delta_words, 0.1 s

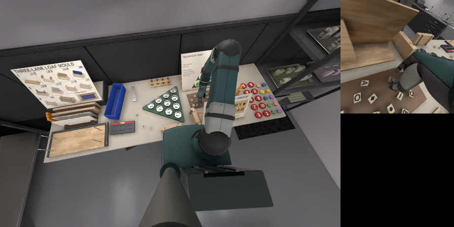R 269 833 463, 32 94 -8, -59 13 -80, 20, tips 15 22 124, 15 71 126, 6 43 74. Base. Head -3 68. Camera 893, 0 93 37, 100 0 0

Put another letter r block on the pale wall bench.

R down 11 tipaway 0 close 7t500505500i500494500m500500500 B500500500
